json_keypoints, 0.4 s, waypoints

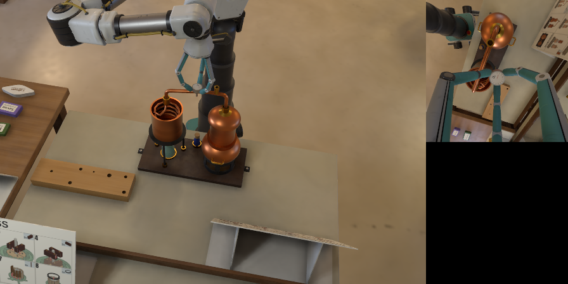R 351 -213 439, 0 1 -100, 82 -57 0, 26, tips 0 -19 199, 16 10 199, -18 10 199. Base. Camera 1236 -505 1365, -57 23 -79, 31 95 6
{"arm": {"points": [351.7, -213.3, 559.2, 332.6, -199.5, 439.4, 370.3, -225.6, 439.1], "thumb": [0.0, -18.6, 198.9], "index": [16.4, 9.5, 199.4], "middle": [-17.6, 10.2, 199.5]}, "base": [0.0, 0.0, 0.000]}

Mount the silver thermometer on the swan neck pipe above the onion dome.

{"arm": {"points": [342.7, -145.5, 608.7, 328.8, -138.1, 488.7, 356.5, -152.4, 488.6], "thumb": [0.0, -10.1, 196.5], "index": [1.1, 1.9, 194.4], "middle": [-2.0, 3.9, 193.7]}}
